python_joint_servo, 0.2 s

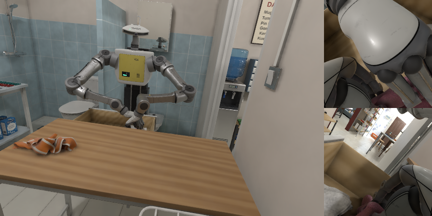R joints 56 28 -90 109 41 -24 17, 445 155 751, 0 29 -96, 0 96 29, 6, tips 17 41 133, 25 63 135, 7 64 136, -11 61 132. L joints 48 49 -66 113 70 -67 -21, 530 152 748, -1 29 -96, 0 96 29, 7, tips 17 -41 133, 25 -64 135, 7 -65 135, -11 -61 132. Torso joints 686. Base. Camera 1542 387 1322, -94 -7 -34, -11 99 10
right.servo_j([0.984, 0.489, -1.573, 1.897, 0.709, -0.422, 0.292])
right.gripper.move(0.006)
right.move_thumb(0.017, 0.041, 0.133)
right.move_index(0.025, 0.063, 0.135)
right.move_middle(0.007, 0.064, 0.136)
right.move_ring(-0.011, 0.061, 0.132)
left.servo_j([0.835, 0.861, -1.151, 1.977, 1.224, -1.165, -0.372])
left.gripper.move(0.007)
left.move_thumb(0.017, -0.041, 0.133)
left.move_index(0.025, -0.064, 0.135)
left.move_middle(0.007, -0.065, 0.135)
left.move_ring(-0.011, -0.061, 0.132)
torso.move(0.686)
base.move(0.000, 0.000, 0.000)

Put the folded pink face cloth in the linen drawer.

right.servo_j([0.897, 0.565, -1.601, 1.865, 0.696, -0.229, 0.195])
right.gripper.move(0.000)
right.move_thumb(0.019, 0.060, 0.126)
right.move_index(0.023, 0.050, 0.130)
right.move_middle(0.006, 0.057, 0.132)
right.move_ring(-0.011, 0.059, 0.131)
left.servo_j([0.864, 0.738, -1.228, 1.907, 1.121, -1.228, -0.294])
left.gripper.move(0.000)
left.move_thumb(0.018, -0.058, 0.126)
left.move_index(0.023, -0.053, 0.131)
left.move_middle(0.006, -0.060, 0.133)
